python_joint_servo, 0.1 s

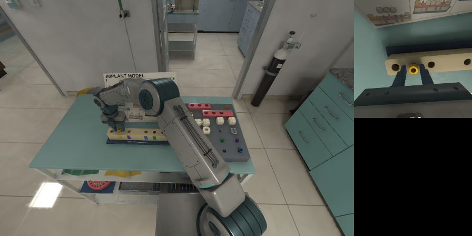R joints -33 57 24 69 -23 60 -118, 507 459 80, -1 -1 -100, -4 -100 1, 33. Torso joints 587. Base. Camera 2 149 736, 66 -1 -75, -2 -100 0
arm.servo_j([-0.574, 0.993, 0.421, 1.206, -0.409, 1.038, -2.067])
arm.gripper.move(0.033)
torso.move(0.587)
base.move(0.000, 0.000, 0.000)

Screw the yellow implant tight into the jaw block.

arm.servo_j([-0.514, 1.019, 0.536, 1.206, -0.515, 1.064, -2.527])
